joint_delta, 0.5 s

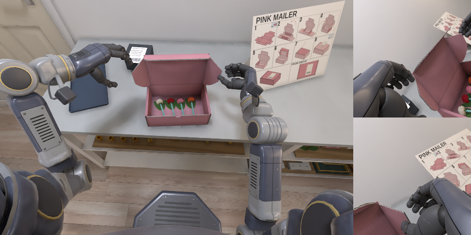R joints 20 -1 -22 124 8 -40 57, 520 -135 187, 68 64 -35, 73 -63 26, 24, tips 16 26 124, 21 67 126, 5 64 125, -12 65 122, -28 65 110. L joints 42 32 -17 120 64 -91 -21, 466 192 223, 40 -33 -86, -68 52 -52, 66, tips 15 -6 124, 21 -87 125, 4 -87 125, -13 -88 122, -27 -88 110. Torso joints 477. Base. Camera 101 4 564, 53 3 -85, 5 -100 0

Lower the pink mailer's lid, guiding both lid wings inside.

R554563558453826444108542t500480500i500521500m499524500r500524499l501525499 L494471516458542558432499t500500500i500499500m500500499r500500500l500499499 B500500500
